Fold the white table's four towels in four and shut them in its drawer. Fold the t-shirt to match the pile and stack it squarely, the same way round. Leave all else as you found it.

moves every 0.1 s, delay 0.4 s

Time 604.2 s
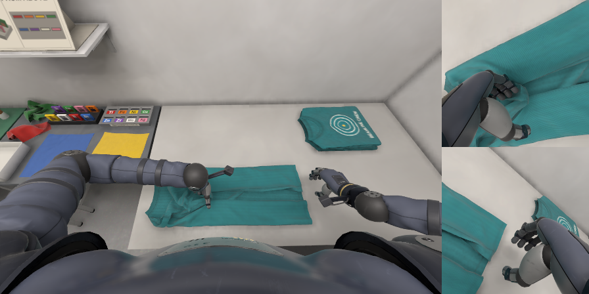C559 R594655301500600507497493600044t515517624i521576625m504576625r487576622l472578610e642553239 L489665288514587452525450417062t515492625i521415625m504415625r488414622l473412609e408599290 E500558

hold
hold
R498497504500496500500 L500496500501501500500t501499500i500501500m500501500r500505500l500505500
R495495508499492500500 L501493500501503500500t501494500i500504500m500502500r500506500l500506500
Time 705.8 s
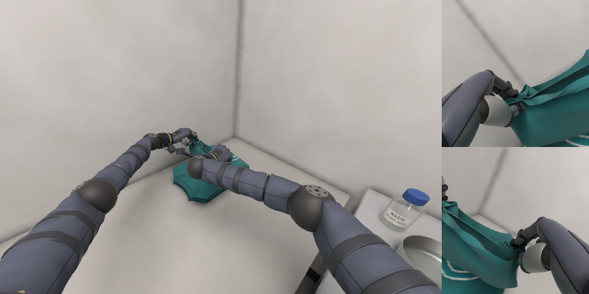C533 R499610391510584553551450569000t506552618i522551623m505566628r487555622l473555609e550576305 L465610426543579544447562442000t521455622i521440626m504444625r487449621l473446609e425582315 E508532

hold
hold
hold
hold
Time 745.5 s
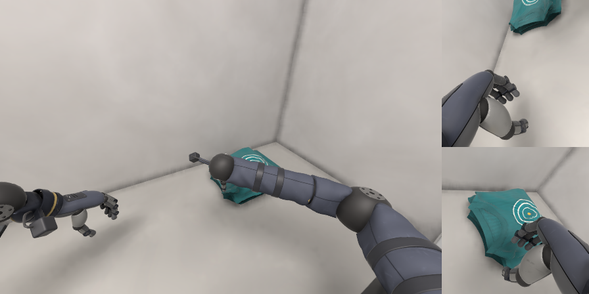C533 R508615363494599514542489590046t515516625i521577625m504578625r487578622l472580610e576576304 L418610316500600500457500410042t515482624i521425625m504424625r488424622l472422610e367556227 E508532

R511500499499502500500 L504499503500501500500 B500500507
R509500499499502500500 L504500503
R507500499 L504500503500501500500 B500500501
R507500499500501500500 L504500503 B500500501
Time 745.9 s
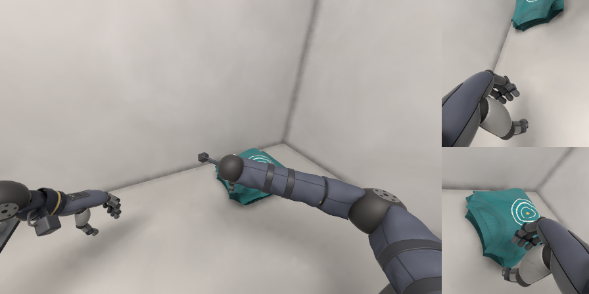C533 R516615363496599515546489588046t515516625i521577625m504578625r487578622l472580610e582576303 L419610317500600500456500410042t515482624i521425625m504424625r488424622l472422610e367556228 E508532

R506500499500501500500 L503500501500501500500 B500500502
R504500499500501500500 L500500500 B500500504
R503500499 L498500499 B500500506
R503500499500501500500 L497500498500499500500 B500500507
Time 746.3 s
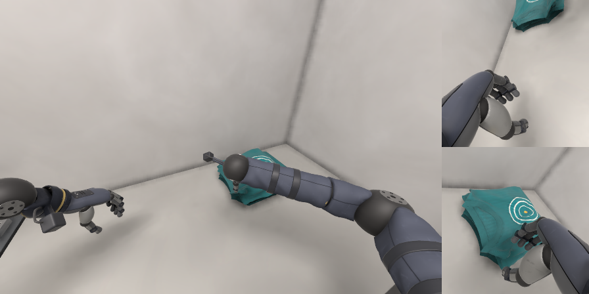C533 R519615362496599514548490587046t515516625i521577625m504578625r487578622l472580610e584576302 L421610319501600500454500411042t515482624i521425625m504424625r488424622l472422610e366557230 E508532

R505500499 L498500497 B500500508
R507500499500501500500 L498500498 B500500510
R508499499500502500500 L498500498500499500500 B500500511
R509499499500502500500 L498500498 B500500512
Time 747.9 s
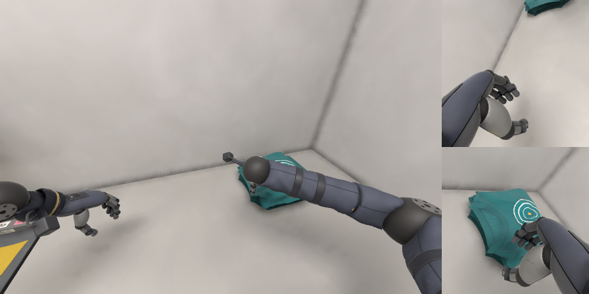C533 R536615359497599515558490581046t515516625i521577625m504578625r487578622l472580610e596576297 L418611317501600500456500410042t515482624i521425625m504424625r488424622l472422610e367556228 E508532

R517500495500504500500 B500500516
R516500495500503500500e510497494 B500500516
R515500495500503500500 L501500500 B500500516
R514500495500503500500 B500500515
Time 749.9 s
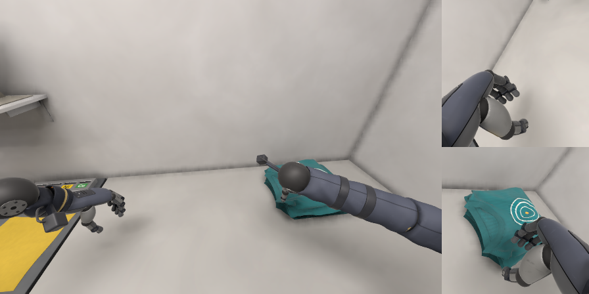C533 R562615351500599515571489569046t515516625i521577625m504578625r487578622l472580610e614576286 L421610319500600500454500411042t515482624i521425625m504424625r488424622l472422610e366558231 E508532

hold
hold
hold
hold
hold
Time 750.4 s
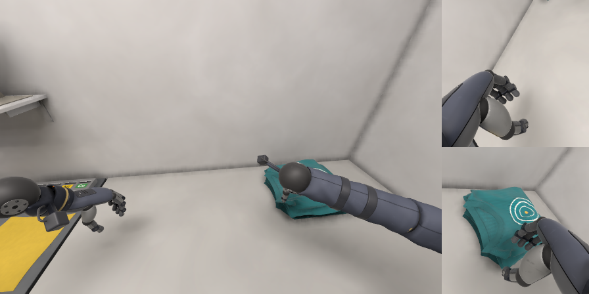C533 R562615350500599515571490569046t515516625i521577625m504578625r487578622l472580610e614576285 L421610319500600500454500411042t515482624i521425625m504424625r488424622l472422610e366558231 E508532

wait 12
E491500
E468502
E436504
E404507
E378508
E363509
E362509
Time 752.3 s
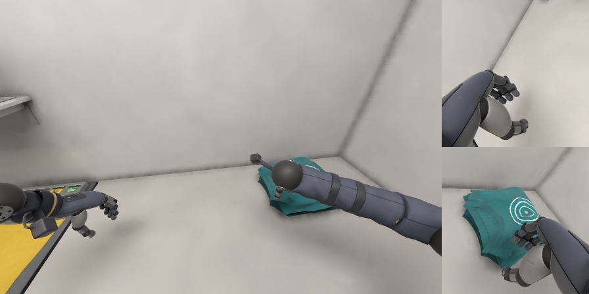C533 R553615354499599515566490574046t515516625i521577625m504578625r487578622l472580610e609576293 L415610313500600500460500408042t515482624i521425625m504424625r488424622l472422610e366558221 E504532

E374508
E398507
E432505
hold
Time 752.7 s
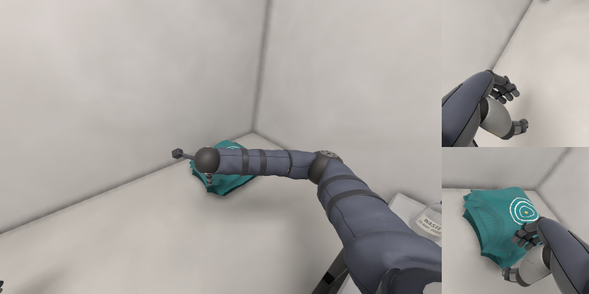C535 R482614362492599512520490597046t515516625i521577625m504578625r487578622l472580610e562576337 L384609257500600500511500401042t515482624i521425625m504424625r488424622l472422610e387557154 E474534

hold
hold
hold
hold
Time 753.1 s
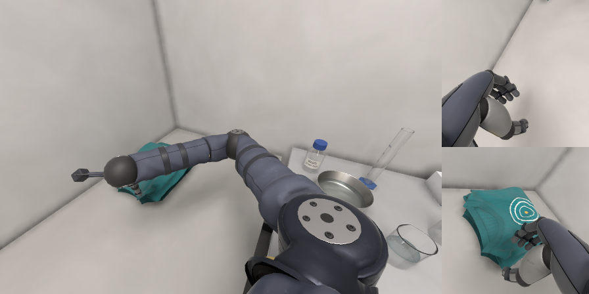C537 R429614342488599508478490597046t515516625i521577625m504578625r487578622l472580610e511575352 L382609205500600500551500414042t515482624i521425625m504424625r488424622l472422610e427556112 E450536

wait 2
B500500494
B500500479
R501500501 L500500501 B500500461
B500500448
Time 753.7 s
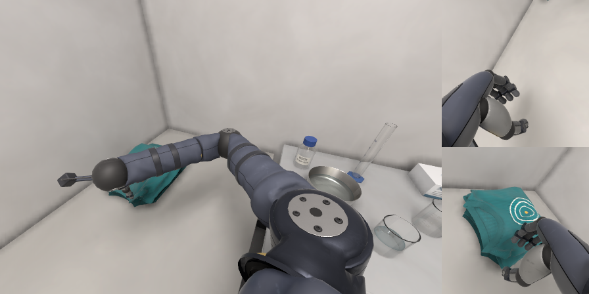C537 R425614340487599508476490596046t515516625i521577625m504578625r487578622l472580610e507575352 L382609202500600500554500416042t515482624i521425625m504424625r488424622l472422610e431556110 E448536

B500500445
R501500501 L501499501 B500500451
B500500465
B499500483
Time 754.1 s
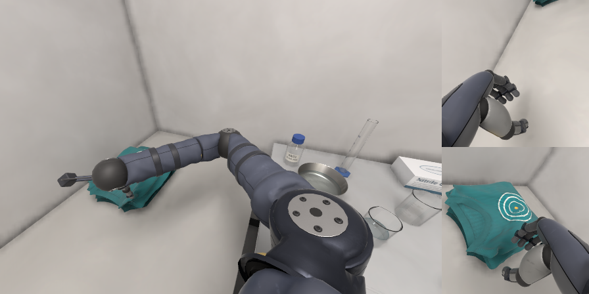C537 R425613340488599508476489596046t515516625i521577625m504578625r487578622l472580610e505575352 L382609202500600500554500416042t515482624i521425625m504424625r488424622l472422610e433556109 E448536

R498500497 L500501498 B491500497
B478500502
R502498498 L502499497 B466500501
R505496498 B464500500
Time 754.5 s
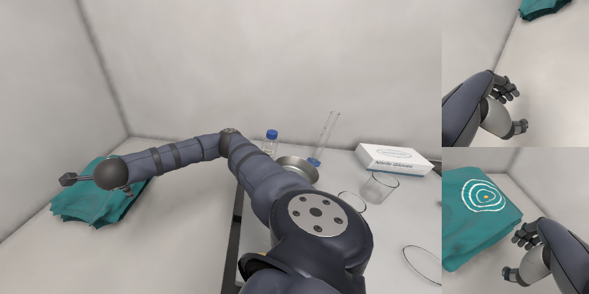C537 R426614340487599507476490596046t515516625i521577625m504578625r487578622l472580610e507575352 L382609202500600500554500416042t515482624i521425625m504424625r488424622l472422610e431556109 E448536

B472500501
B488500502
B498500509
B501500521
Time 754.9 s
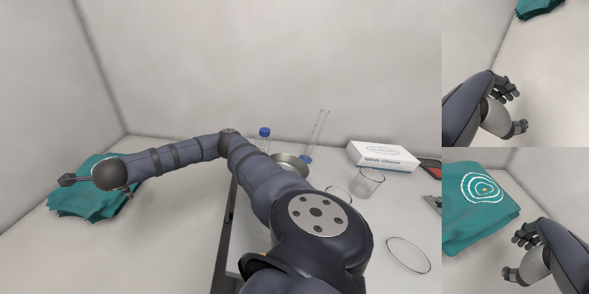C537 R425614340488599507476490596046t515516625i521577625m504578625r487578622l472580610e506575353 L382609202500600500554500416042t515482624i521425625m504424625r488424622l472422610e429556112 E448536

B501500536
R502497496 L503498495 B501500550
R501497496 B500500560
R498500499 B499500567
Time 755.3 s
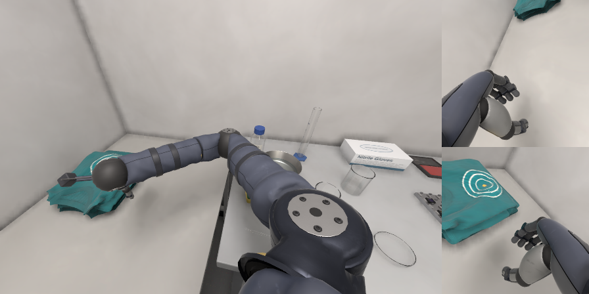C537 R425614339487599507476490596046t515516625i521577625m504578625r487578622l472580610e509575351 L382609202500600500554500416042t515482624i521425625m504424625r488424622l472422610e431556110 E448536

B500500571
R500500500 L501500500 B500500572
B500500569
B500500564
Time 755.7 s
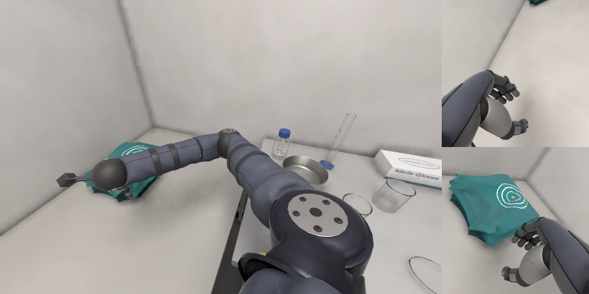C537 R425613339487599508475489596046t515516625i521577625m504578625r487578622l472580610e510575352 L382609202500600500554500416042t515482624i521425625m504424625r488424622l472422610e428556113 E448536

B500500556
B500500545
B500500532
R502500501 L500499502 B500500518
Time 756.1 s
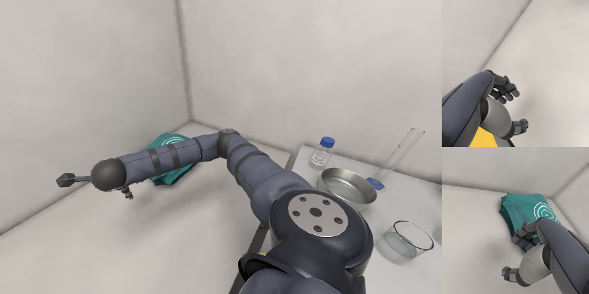C537 R425613339488599508475490596046t515516625i521577625m504578625r487578622l472580610e510575352 L382609202500600500554500416042t515482624i521425625m504424625r488424622l472422610e429556112 E448536

B503500506
R502500502 B515500500
B530500499
B543500500
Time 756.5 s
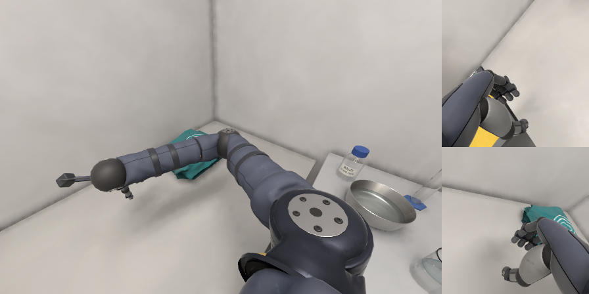C537 R425613339488599508475489596046t515516625i521577625m504578625r487578622l472580610e508575352 L382609202500600500554500416042t515482624i521425625m504424625r488424622l472422610e431556111 E448536

R495504503 B550500500
B550500500
L501500500 B542500500
B529500500
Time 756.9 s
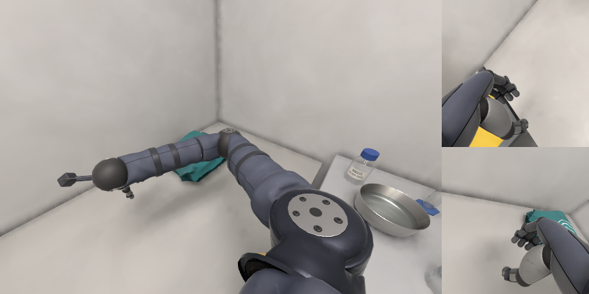C537 R425613340487599508476489596046t515516625i521577625m504578625r487578622l472580610e508575351 L382608202499600500554500416042t515482624i521425625m504424625r488424622l472422610e432556109 E448536

B514500500
hold
hold
hold
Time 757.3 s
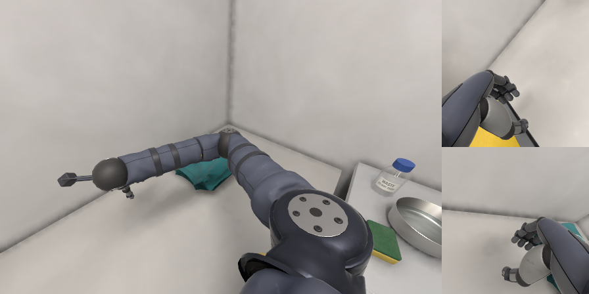C537 R426614339488599507476490596046t515516625i521577625m504578625r487578622l472580610e510575350 L383609202500600499554499416042t515482624i521425625m504424625r488424622l472422610e433556108 E448536

hold
hold
hold
hold
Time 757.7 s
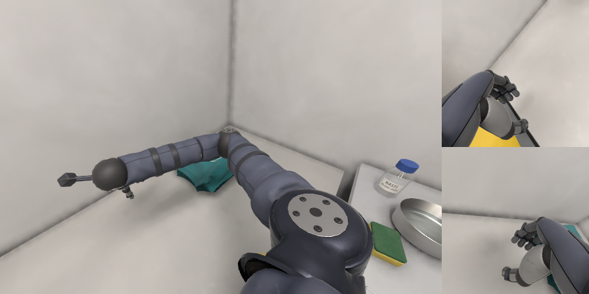C537 R425613340487599508475489596046t515516625i521577625m504578625r487578622l472580610e507575352 L382609202500600500554500416042t515482624i521425625m504424625r488424622l472422610e430556111 E448536

E501500
E507503
E516507
E518509
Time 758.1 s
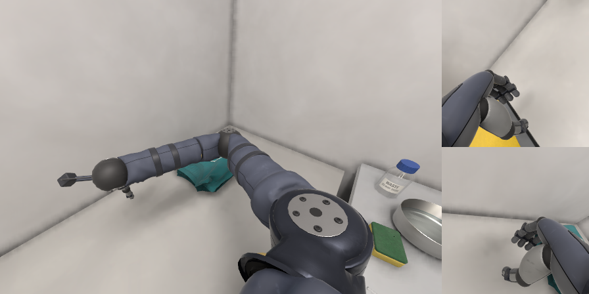C537 R425614340487599508475490596046t515516625i521577625m504578625r487578622l472580610e508575352 L382609202500600500554500416042t515482624i521425625m504424625r488424622l472422610e431556110 E448536

hold
hold
hold
hold
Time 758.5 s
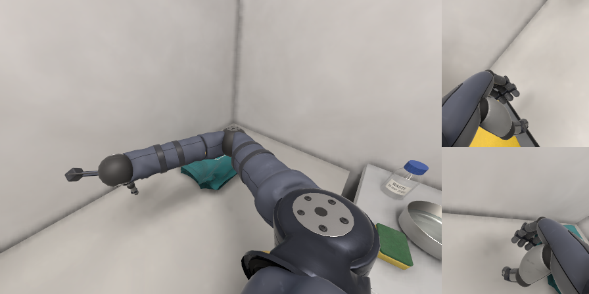C538 R430613343488599508479490597046t515516625i521577625m504578625r487578622l472580610e512575352 L381608207500600500550500414042t515482624i521425625m504424625r488424622l472422610e426556113 E450537

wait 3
R508498507500502500500
R518495515500505499500
R527493523499507499500
R533492528499509499500
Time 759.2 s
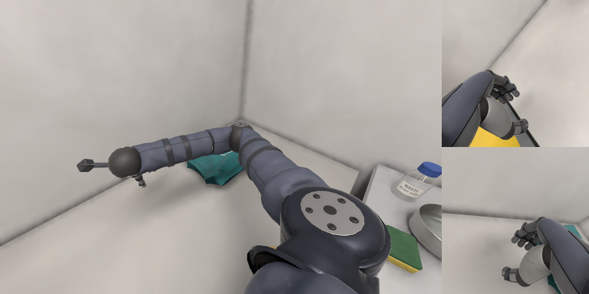C539 R433613345488599508482490598046t515516625i521577625m504578625r487578622l472580610e516574352 L381608211500600500548500412042t515482624i521425625m504424625r488424622l472422610e423555116 E452538

R536493531499510499500e534492505
R536494531499510499500e532492503
R535494531499510498500e531492502
R534495531499510498500
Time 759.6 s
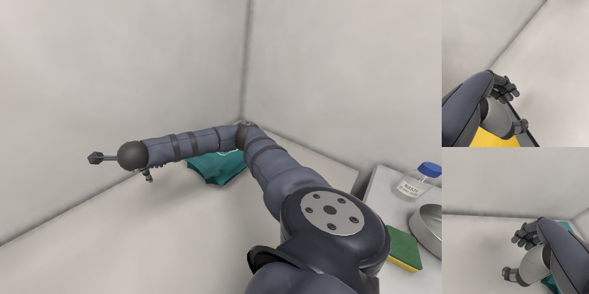C539 R440611351489599509489490599046t515516625i521577625m504578625r487578622l472580610e523573353 L381608211500600500548500412042t515482624i521425625m504424625r488424622l472422610e423555116 E452538

R534496532499510499500
R535497532499509499500
R534498533499509498500
R534499533499509498500
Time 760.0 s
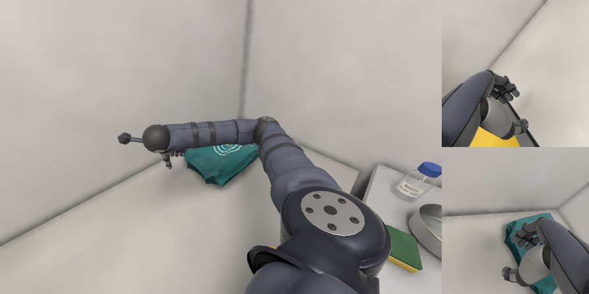C539 R456608365493599508504492600046t515516625i521577625m504578625r487578622l472580610e537570355 L381608211500600500548500412042t515482624i521425625m504424625r488424622l472422610e423555116 E452538

R533500533499508499500e522492496
R533501534499508500500
R535501534498507499500
R535502534498507499500
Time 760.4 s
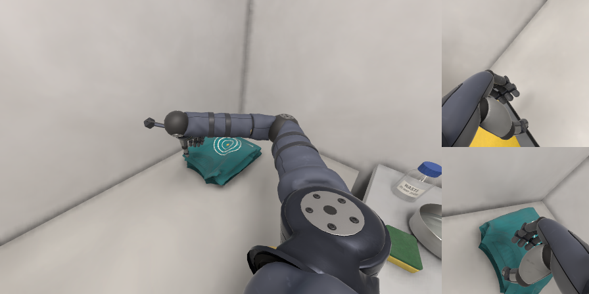C539 R471607379496600508518493598046t515516625i521577625m504578625r487578622l472580610e549568354 L381608211500600500548500412042t515482624i521425625m504424625r488424622l472422610e423555116 E452538

R534503534499507500500
R534505534499507500500
R534505534498507499500
R533505533498507499500
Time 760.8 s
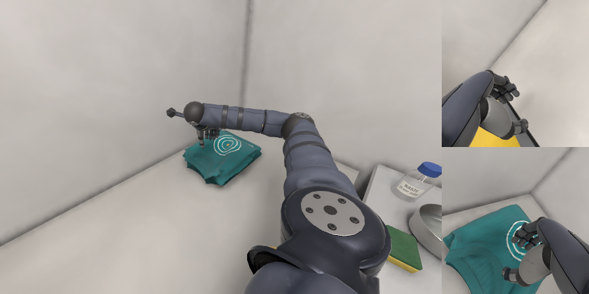C539 R485607394498600505529496596046t515516625i521577625m504578625r487578622l472580610e559566352 L381608211500600500548500412042t515482624i521425625m504424625r488424622l472422610e423555116 E452538

R532506532498507499500
R532508531499507499500
R531514530500507500500e501498500
R528518528500506500500e499500500
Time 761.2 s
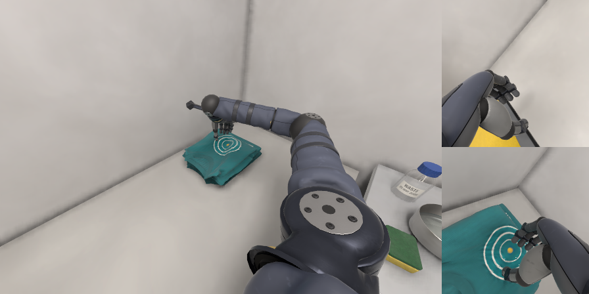C539 R500609410499600502539498592046t515516625i521577625m504578625r487578622l472580610e564566351 L381608211500600500548500412042t515482624i521425625m504424625r488424622l472422610e423555116 E452538

R522516522500505500500
R514514515501504500500
R507508507
hold
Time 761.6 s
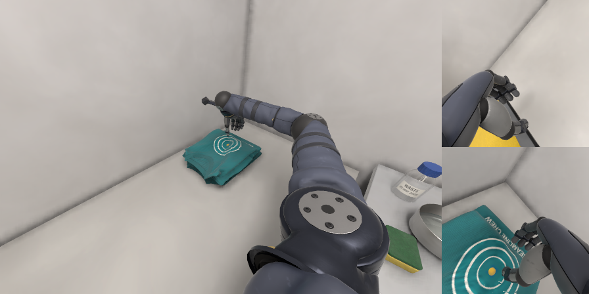C539 R514613424500600500549500587046t515516625i521577625m504578625r487578622l472580610e565565350 L381608211500600500548500412042t515482624i521425625m504424625r488424622l472422610e423555116 E452538

hold
hold
hold
hold
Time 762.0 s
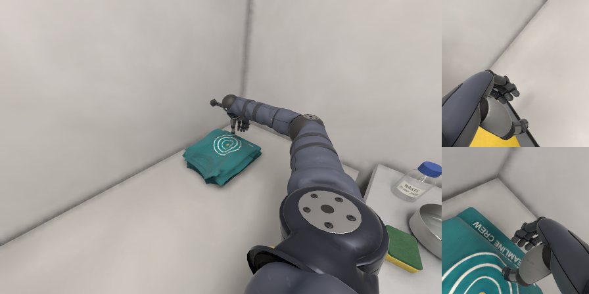C539 R521619431500600500554500584046t515516625i521577625m504578625r487578622l472580610e564567350 L381608211500600500548500412042t515482624i521425625m504424625r488424622l472422610e423555116 E452538

R501501502499501500500m500499500r500499500l500499500
R502504504497503501500t500501500r500498500l500498500
R503507505496505503500t501506499i500497500
R504511506496506504500t500502500i500498500m500498500r500498500l500498500
R504514505495506503500t500506499i500497500
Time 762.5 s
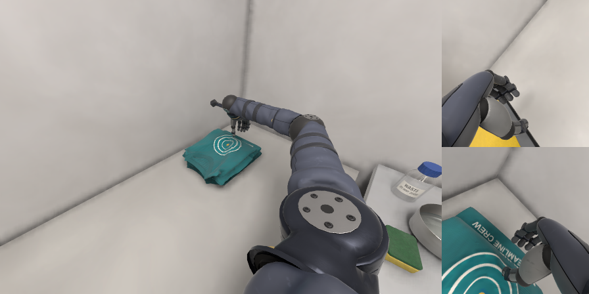C539 R521619431500600500554500584046t515516625i521577625m504578625r487578622l472580610e564567350 L381608211500600500548500412042t515482624i521425625m504424625r488424622l472422610e423555116 E452538

R502516503496506503500t500499500i500499500
R500520501
R501522500499501500500
R501519500
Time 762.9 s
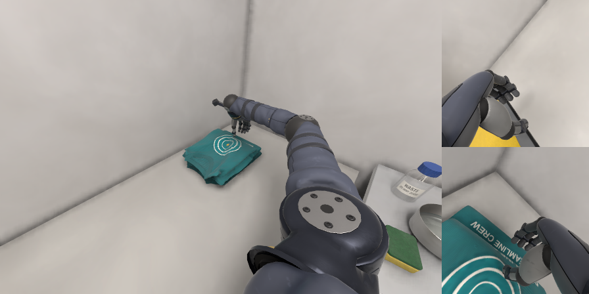C539 R522622433496600495559507581041t515520624i521575625m504577625r487576622l472578610e560568352 L381608211500600500548500412042t515482624i521425625m504424625r488424622l472422610e423555116 E452538

R500514500
R500508500
hold
Ri500501500
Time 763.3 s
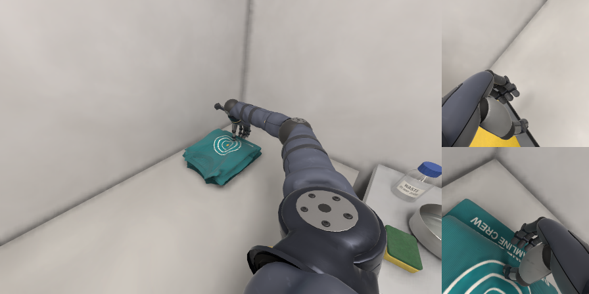C539 R523631434493599491563511577041t515519624i521574625m504575625r487576622l472578609e557571352 L381608211500600500548500412042t515482624i521425625m504424625r488424622l472422610e423555116 E452538

hold
hold
Rt500500501
hold
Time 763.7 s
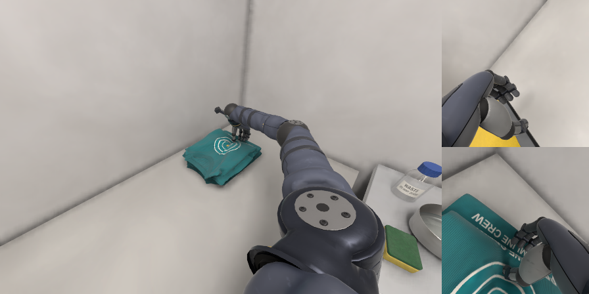C539 R523634434493599491563511577041t515519624i521574625m504575625r487576622l472578609e556572352 L381608211500600500548500412042t515482624i521425625m504424625r488424622l472422610e423555116 E452538

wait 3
Rt500501499i500499500m500498500r500498500l500498500
Rt500502499
R499500499t500503499i500500501m500499500r500494500l500495500
Rt501512498i500496499m500498499
Rt502524494i500489497m500495498
Rt503535488i500481495m500491497l500498500
Rt502526491i500486497r500498500l500497500
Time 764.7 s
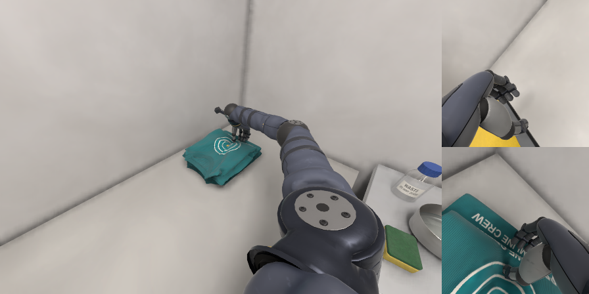C539 R523634434493599491563511577039t515520624i521574625m504574625r487574622l472576609e556572352 L381608211500600500548500412042t515482624i521425625m504424625r488424622l472422610e423555116 E452538

Rt498481505i500507503m500502502r500502500l500501500
Rt498481507i500507503r500496500l501496500
R500501500t499489505i500502501m500502502r500495500l501495500
Rt501510498i500493499m500496500
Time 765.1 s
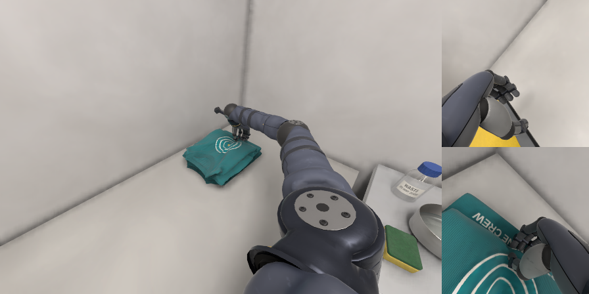C539 R523634433493599491563511577001t517548617i521562623m504566623r487569622l472571610e556572352 L381608211500600500548500412042t515482624i521425625m504424625r488424622l472422610e423555116 E452538

R499500499t502522493i499488497m500493498
Rt502522492i499489497m500493498r500498500l500498500
R500500500t501511496i500494498r500497500l500497500
hold
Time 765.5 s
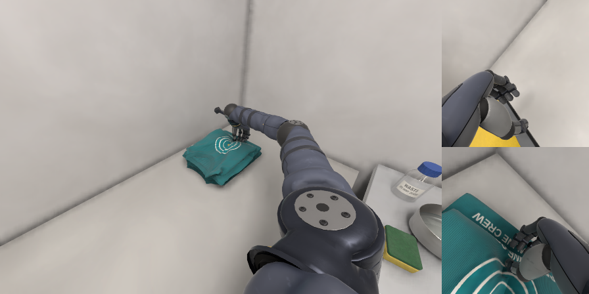C539 R523635433493599491563511577021t515532624i521566625m504569625r487565622l473567610e556572352 L381608211500600500548500412042t515482624i521425625m504424625r488424622l472422610e423555116 E452538

Rt501509496i500492497m500497499r500497500l500498500
Rt502514494i499489497m500496499l500498500
Rt504525485i499482493m500492497
R500501499t504527484i499481492m501491497
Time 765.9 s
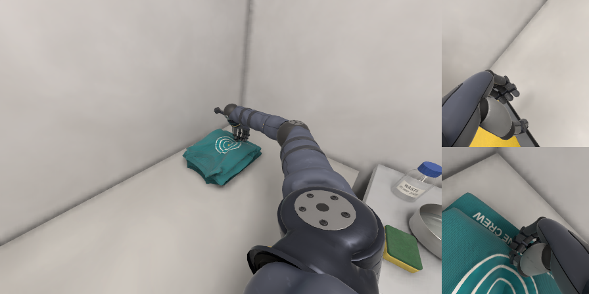C539 R522635433493599491563511577001t516546620i521561624m504563624r487562622l473564610e556572352 L381608211500600500548500412042t515482624i521425625m504424625r488424622l472422610e423555116 E452538

R499501499t505527483i499480491m501491497r500498500l500499500
Rt504527483i499479491m501491497l500499500
Rt505528483m500490497l500498500
Ri500478491
Rm500490496r500498500
Rt504529482i498477490m500489495l500498500
